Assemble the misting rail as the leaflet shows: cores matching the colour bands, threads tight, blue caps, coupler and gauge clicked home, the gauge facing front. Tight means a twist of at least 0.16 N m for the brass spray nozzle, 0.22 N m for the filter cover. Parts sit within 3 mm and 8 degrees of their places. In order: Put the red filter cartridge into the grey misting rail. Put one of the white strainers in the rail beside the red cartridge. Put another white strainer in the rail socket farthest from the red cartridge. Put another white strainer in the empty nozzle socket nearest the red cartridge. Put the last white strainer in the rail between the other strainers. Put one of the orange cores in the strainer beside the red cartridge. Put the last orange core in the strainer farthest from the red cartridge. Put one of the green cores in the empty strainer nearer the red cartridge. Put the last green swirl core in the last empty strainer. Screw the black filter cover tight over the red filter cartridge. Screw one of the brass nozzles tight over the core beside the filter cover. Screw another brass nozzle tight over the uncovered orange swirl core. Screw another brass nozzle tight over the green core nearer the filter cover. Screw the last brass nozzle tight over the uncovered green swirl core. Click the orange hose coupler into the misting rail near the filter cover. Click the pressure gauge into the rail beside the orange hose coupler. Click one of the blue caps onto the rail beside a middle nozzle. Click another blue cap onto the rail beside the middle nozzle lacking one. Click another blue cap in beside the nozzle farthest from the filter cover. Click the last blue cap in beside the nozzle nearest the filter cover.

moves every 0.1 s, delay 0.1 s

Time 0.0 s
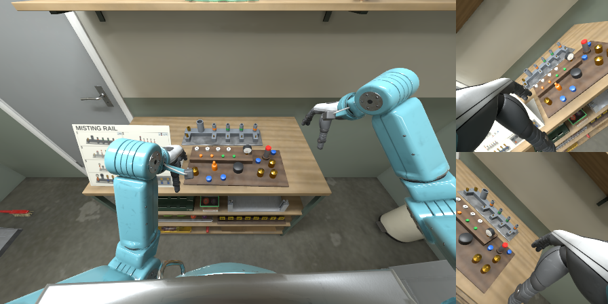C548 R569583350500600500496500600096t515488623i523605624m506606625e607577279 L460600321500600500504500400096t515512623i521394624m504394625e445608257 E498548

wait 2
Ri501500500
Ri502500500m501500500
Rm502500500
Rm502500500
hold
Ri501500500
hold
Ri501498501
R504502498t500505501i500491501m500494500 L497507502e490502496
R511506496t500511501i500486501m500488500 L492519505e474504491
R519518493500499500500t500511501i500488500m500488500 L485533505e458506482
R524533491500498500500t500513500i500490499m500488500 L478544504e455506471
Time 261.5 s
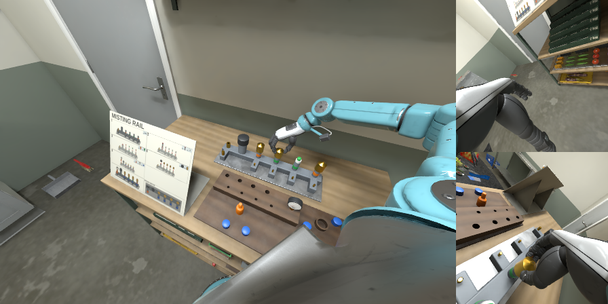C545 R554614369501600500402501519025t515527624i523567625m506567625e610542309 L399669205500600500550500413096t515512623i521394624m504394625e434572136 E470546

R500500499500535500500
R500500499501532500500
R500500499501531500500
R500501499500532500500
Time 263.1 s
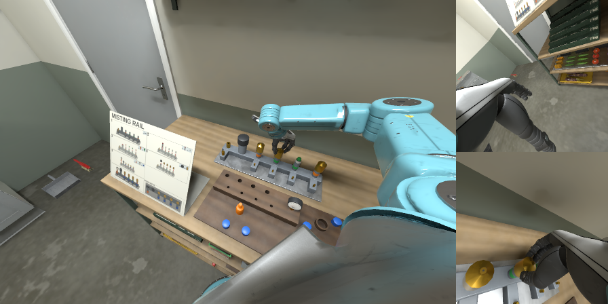C545 R554614369500600500597500526025t515526624i523567625m506566625e592547326 L399669205500600500550500413096t515512623i521394624m504394625e434572136 E470546

R500500499500552499500
R500500499500530499500
hold
hold
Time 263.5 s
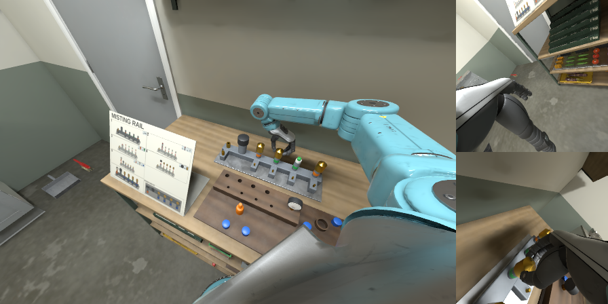C546 R554614369500600500595500467025t515526624i523567625m506566625e581551331 L399669205500600500550500413096t515512623i521394624m504394625e434572136 E470546

Rt501519494i499490497m500491496
Rt500509498i500496499m500496499
R500500500500496500500t500499500i500501500m500501500
R500500500500490500500t500499500e504495499
R501500500500470501500t500499500i499502500m500502500
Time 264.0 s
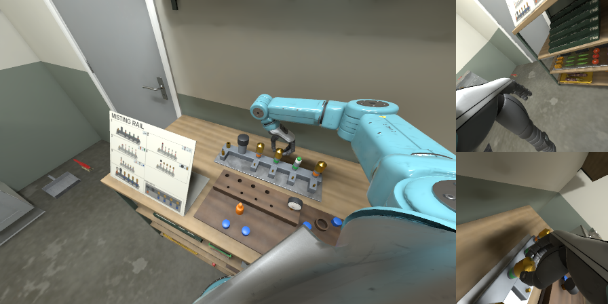C545 R554614369501600500595499469027t515525624i524567625m506567625e581551331 L399669205500600500550500413096t515512623i521394624m504394625e434572136 E470546

R501500500500451501500t499498500i500502500m500502500
R501500500500441500500t499497500i500504500m500504500
R500500500500440500500t499496500i500504500m500505500
R500500500500440500500t500497500i500503500m501504500
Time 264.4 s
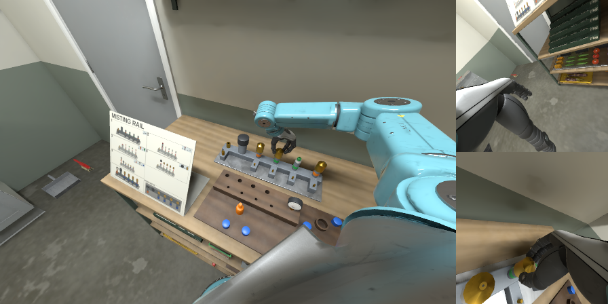C545 R554614369500600500598500518031t515523624i523570625m505569625e590548327 L399669205500600500550500413096t515512623i521394624m504394625e434572136 E470546

R500500500500439501500
R500500500500439501500
R500500499500440501500m500501500
R500499499500444501500
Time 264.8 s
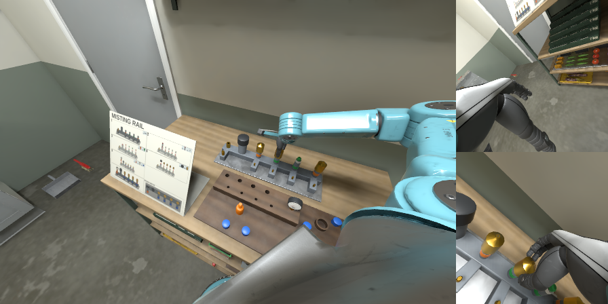C545 R554615369501600499539501592039t515520624i524573625m506573625e606544314 L399669205500600500550500413096t515512623i521394624m504394625e434572136 E470546

R501499500500449501500
R501500501500455501500
R500499502501462502500
R500499502501467502500
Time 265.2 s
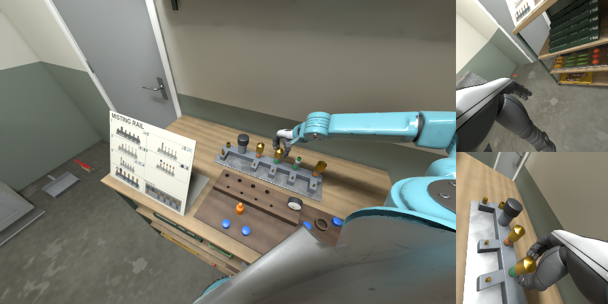C545 R554615369501600499473502596039t515519624i524573625m506574625e615539303 L399669205500600500550500413096t515512623i521394624m504394625e434572136 E470546

R501499501500469501500
R501500501500469500500
R500500501500469500500
R500500501500468500500
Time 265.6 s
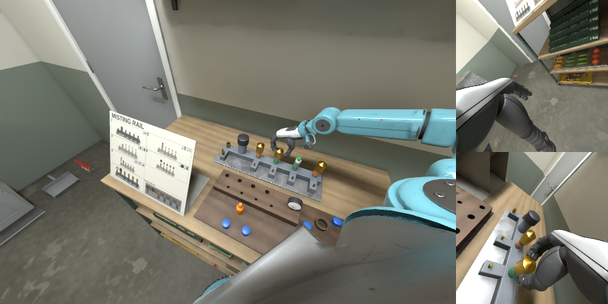C545 R555614369500600499431501573039t515519624i524573625m506574625e615539303 L399669205500600500550500413096t515512623i521394624m504394625e434572136 E470546

R499500500500467500500
R499500500500461501500
R499500500500453501500e480508526
R499499500500447500500
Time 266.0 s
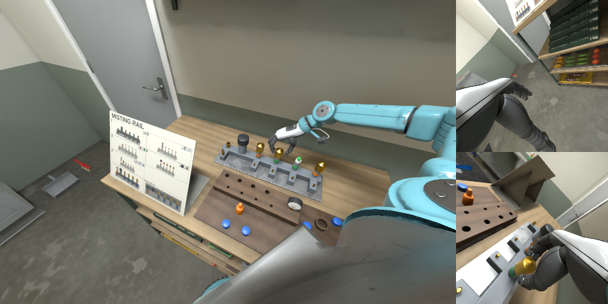C545 R555615369501600500403501526039t515519624i524573625m506574625e611541308 L399669205500600500550500413096t515512623i521394624m504394625e434572136 E470546

R499499501501442500500
R500501500500440500500
R500501500500439499500e451507536
R500500500500439498500
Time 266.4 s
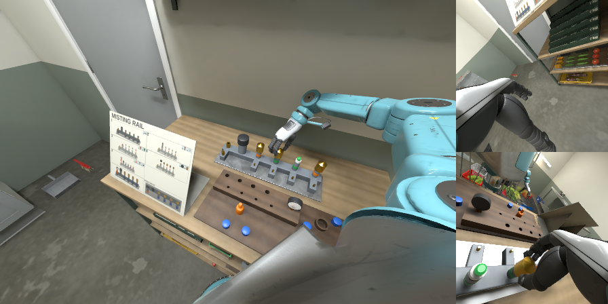C545 R554614369499600501415499448039t515519624i524573625m506574625e597546322 L399669205500600500550500413096t515512623i521394624m504394625e434572136 E470546

R500500500500439498500
R500501499500439498500
R500500500500439498500e473497512
R501500500500452498500
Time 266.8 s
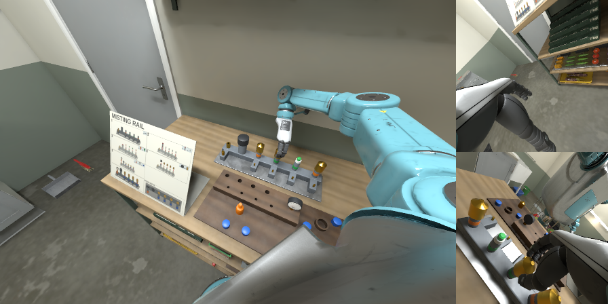C545 R554615369499600500486500401039t515519624i524573625m506574625e579548332 L399669205500600500550500413096t515512623i521394624m504394625e434572136 E470546

R501500501500476499500
hold
hold
hold
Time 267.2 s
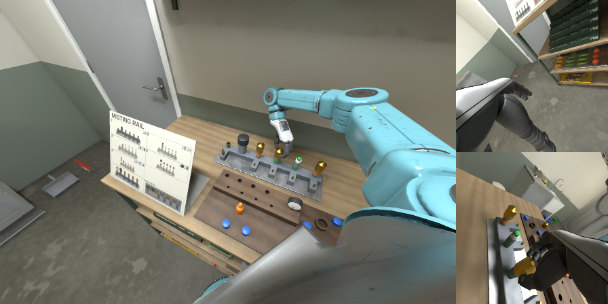C545 R554614369499600500529500404039t515519624i524573625m506574625e575546334 L399668205500600500550500413096t515512623i521394624m504394625e434572136 E470546

Rt500505500i500496500m500495500
hold
Rt500505500i500496500m500495500
Rt500504500i500496500m500495500
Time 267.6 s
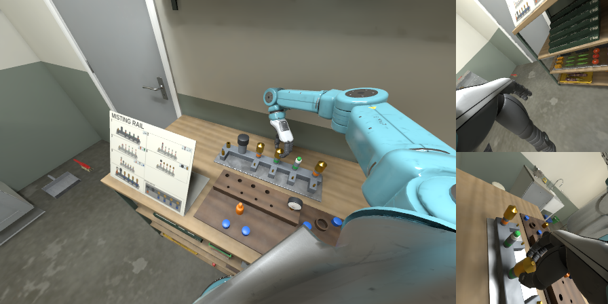C545 R554614369500600500529500404032t515523624i524570625m506570625e575546334 L399668205500600500550500413096t515512623i521394624m504394625e434572136 E470546

R500500500500501500500t500499500i500496500m500495500
R500500500500503500500i500496500m501500500
R500500500500511500500t501505499i500499500m500498499
R500500500500521500500t501514497i499495498m500494497
R500500500501537500500t502522494i499491497m499490496
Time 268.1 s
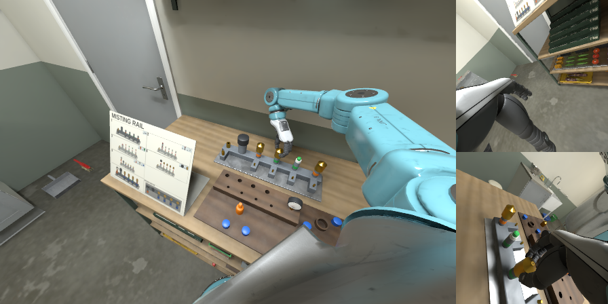C545 R554614369500600500522500402030t515523624i524567626m507568626e575547334 L399669205500600500550500413096t515512623i521394624m504394625e434572136 E470546

R500500500501551500500t502516496i499493498m500492497e522500491
R500500500500558500500i499492498
R500500500500559500500t502516496m500492498
R501500500500559501500t502519495i498491498m499491497
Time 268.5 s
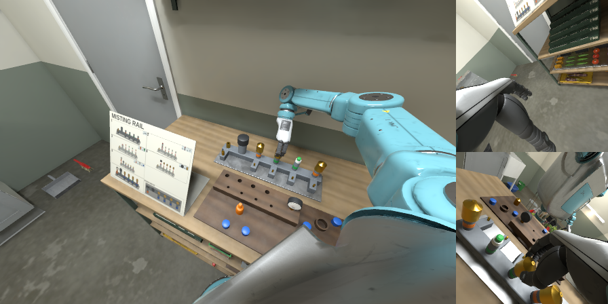C545 R554615369501600500457501410026t515526624i524567625m507567625e584547330 L399669205500600500550500413096t515512623i521394624m504394625e434572136 E470546

R501500500500559501500t502521494i498490497m499490497
R501500500500559500500t502522493i498489497m499489496
R500500500500558500500
R500500500501552501500
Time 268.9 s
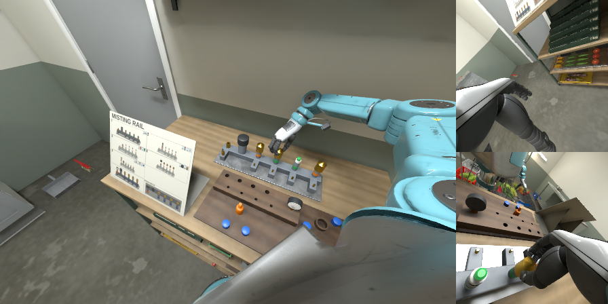C545 R554615369501600499404501473025t515526624i524567625m506567625e602545318 L399669205500600500550500413096t515512623i521394624m504394625e434572136 E470546

R501500500501547500500
R501500500501542500500
R501500500501537500500
R501500500501533500500
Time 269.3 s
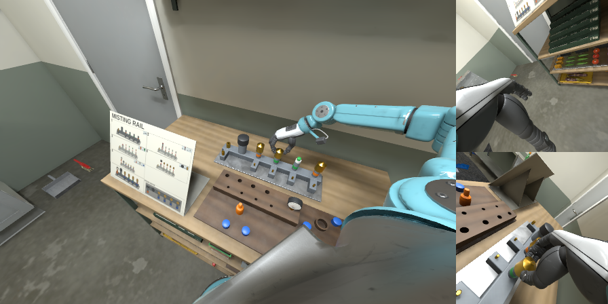C545 R554615369501600499407501536025t515527624i524567625m506567625e613540306 L399669205500600500550500413096t515512623i521394624m504394625e434572136 E470546

R500500500500531500500
R500500499500531500500e503500494
R500500499500532500500
R500500500500533500500
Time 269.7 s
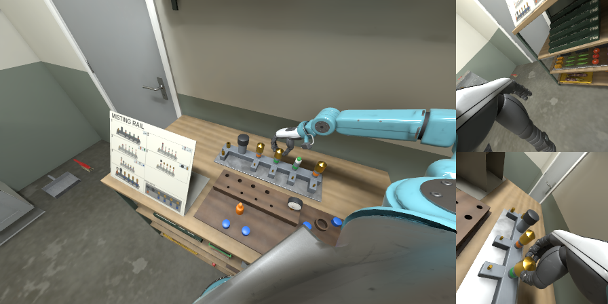C545 R554614369500600500438501578025t515527624i524567625m506567625e615538302 L399668205500600500550500413096t515512623i521394624m504394625e434572136 E470546

R501500500500534500500
R501500500500540500500
R500500500500549500500
R500500500500555500500e477509532
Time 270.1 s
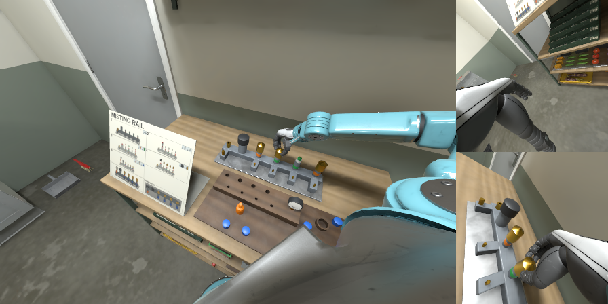C545 R554614369500600500484500599025t515527624i524567625m506567625e614540304 L399668205500600500550500413096t515512623i521394624m504394625e434571136 E470546

R500500500500558500500
R501500500500559499500
R501500500499559499500
R501500500499559499500
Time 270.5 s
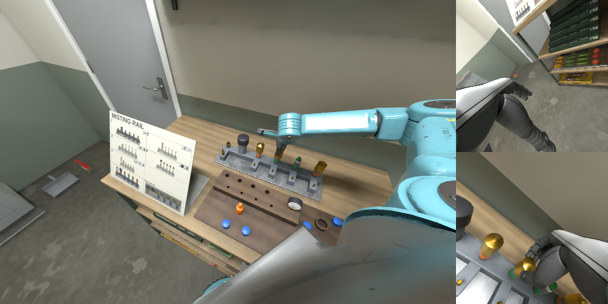C545 R554615369499600501562500579025t515526624i524567625m506567625e602545318 L399669205500600500550500413096t515512623i521394624m504394625e434572136 E470546

R501500500499559499500e462509525
R500500500500559500500
R500500500500558500500
R500500499500541499500
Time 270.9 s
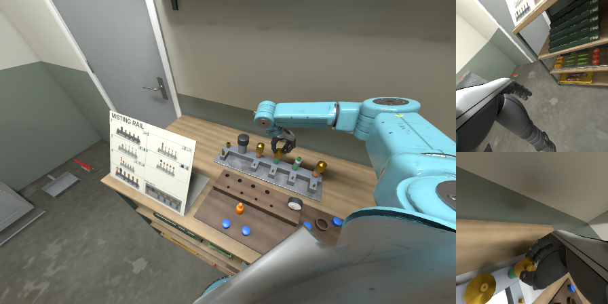C545 R554615369500600500599500515025t515526624i524566625m506566625e587549329 L399669205500600500550500413096t515512623i521394624m504394625e434572136 E470546

R500500499500518499500
R500499499500504500500
hold
Rt501520494i498490497m500491497
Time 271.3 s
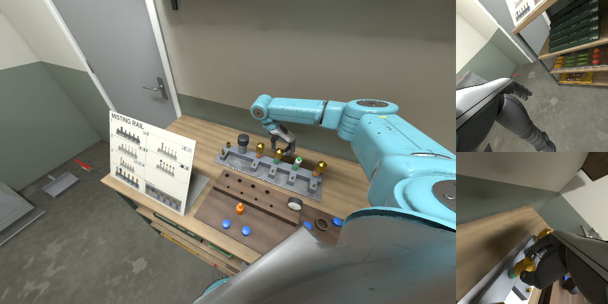C546 R554615369500600500595500468025t515526624i524566625m506566625e581551331 L399669205500600500550500413096t515512623i521394624m504394625e434572136 E470546

Rt500509498i499495499m500496499
Rt500499500i500501500m500501500
R500500500500497500500t500499500
R500500500500493500500t500499500i500502500m500502500
R500500500500477500500t500498500i500502500m500502500
R501500500500457501500t500497500i500504500m500504500e523490490
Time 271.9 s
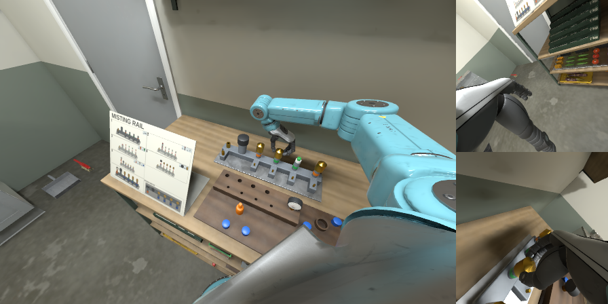C545 R554615369500600500596499471029t515524624i524568625m506568625e581551331 L399669205500600500550500413096t515512623i521394624m504394625e434572136 E470546

R501500500500443501500t500495500i500505500m500505500
R500500499500440500500t500497500
R500500499500440500500m501502500
R500500500500440501500
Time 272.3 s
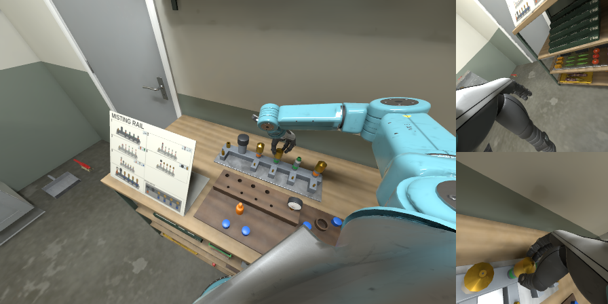C545 R554615369500600500594500533037t515520624i524572625m506572625e593547325 L399669205500600500550500413096t515512623i521394624m504394625e434572136 E470546

R500500500500440501500
R500500499500440501500
R501500500500443501500
R501499501500447501500
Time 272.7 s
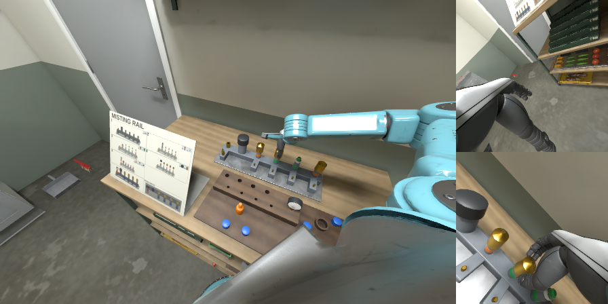C545 R554615369501600499535501594039t515520624i524574625m507573625e609543311 L399669205500600500550500413096t515512623i521394624m504394625e434572136 E470546

R501500501500453501500
R501500501500461501500
R501499501500467501500
R501499501500469501500
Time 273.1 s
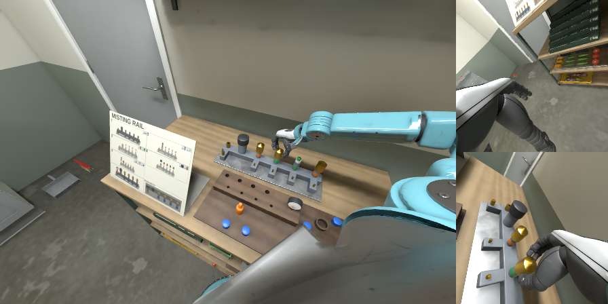C545 R554615369501600499457501590039t515520624i524574625m507573625e615539302 L399669205500600500550500413096t515512623i521394624m504394625e434572136 E470546

R501500502500469501500
R501500502500469501500
R500500501500468500500
R499500500501467500500
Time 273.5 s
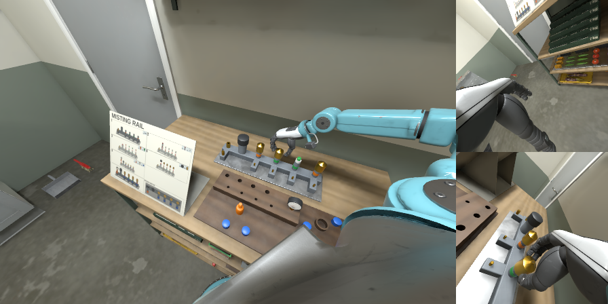C545 R555615369501600499422501563039t515520624i524574625m507573625e615539303 L399669205500600500550500413096t515512623i521394624m504394625e434572136 E470546

R499500500500463501500
R499500500500454500500
R499500500500446500500e472509533
R499500501500442500500
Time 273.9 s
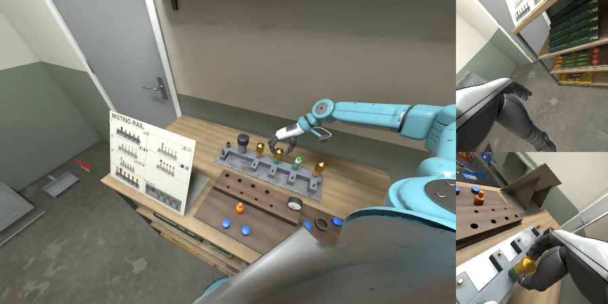C545 R555615369501600500401501513039t515520624i524574625m507573625e609542310 L399669205500600500550500413096t515512623i521394624m504394625e434572136 E470546

R499498502500440500500
R499500499500439499500
R500501499500439499500e451506532
R500501500500439499500
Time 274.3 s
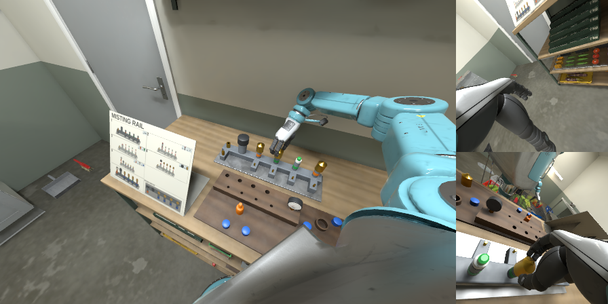C545 R554614369499600501425500433039t515520624i524574625m507573625e593546325 L399668205500600500550500413096t515512623i521394624m504394625e434572136 E470546

R500500500500439498500
R501500500500439498500
R501500500500448498500e482495508
R501500501500471498500
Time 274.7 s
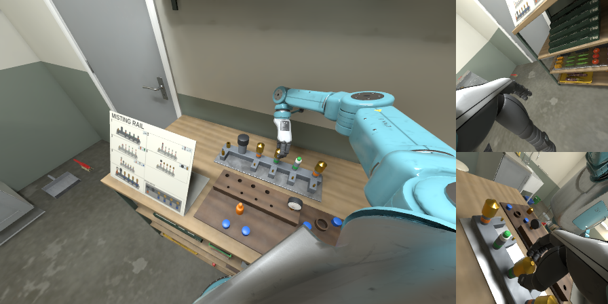C545 R554615369499600500504500400039t515520624i524574625m507573625e577548333 L399669205500600500550500413096t515512623i521394624m504394625e434572136 E470546

hold
R501501500501499499500
hold
hold
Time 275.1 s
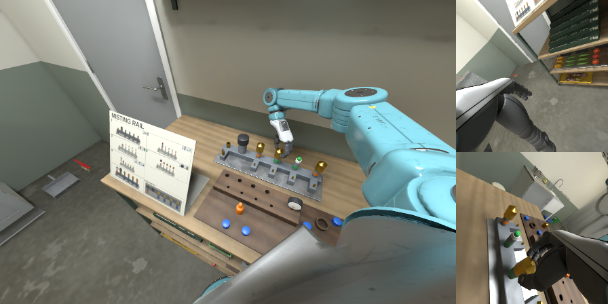C545 R554614369500600500529500404039t515520624i524574625m507573625e575546334 L399668205500600500550500413096t515512623i521394624m504394625e434572136 E470546

Rt500505500i500496500m500496500
Ri500495500m500495500
Rt500505500
R500500500500501500500t500504500i500495500m500495500
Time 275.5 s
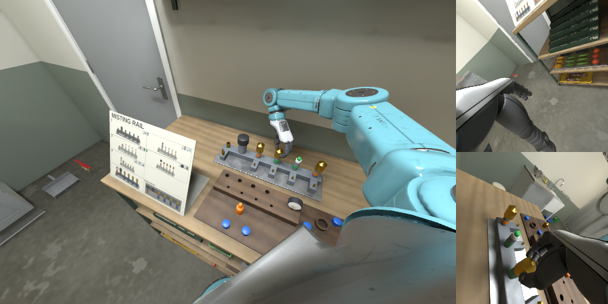C545 R554614369500600500529500404032t515523624i524570625m507570625e575546334 L399668205500600500550500413096t515512623i521394624m504394625e434572136 E470546

Rt500499500i500495500m500495500
R500500500500503500500i500495500m499500500
R500500500500511500500t500504499i500499499m500498499
R500500501500521500500t501516497i499495499m500494498
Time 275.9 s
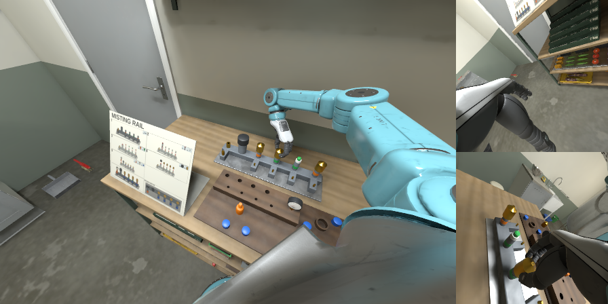C545 R554614369500600500527500404030t515523624i524566626m507568626e575546334 L399668205500600500550500413096t515512623i521394624m504394625e434572136 E470546

R500500501500538501500t502524494i498490497m500489496
R500500500500552500500t502518496i498491498m499491497
R500500499500559500500i498490497m499489496e533498485
R500500500500560500500t502519495i498488497m499488496
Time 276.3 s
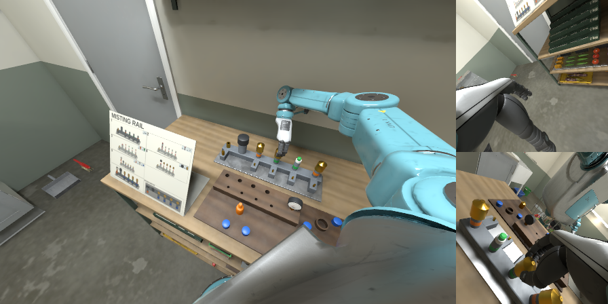C545 R554615369501600500466500406026t515526624i524566625m506567625e580548332 L399668205500600500550500413096t515512623i521394624m504394625e434572136 E470546

R500500500500561501500t503522493i498488496
R500500500501561501500t503525492i498486496m500487495
R501500500501560500500i498487496
R501500500500559500500
